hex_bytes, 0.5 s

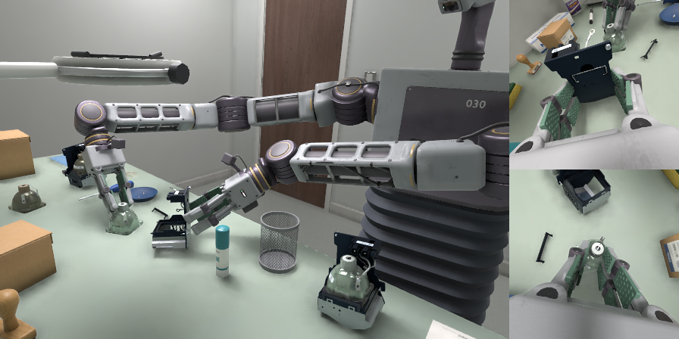R -319 339 739, 41 80 -44, -73 0 -68, 24. L -116 330 664, -84 53 -13, -9 11 99, 65. Camera 397, 1 31 95, 100 -3 0

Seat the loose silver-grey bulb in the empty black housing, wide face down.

8AD7E1729800800800FFD85384A7497A180D84181D
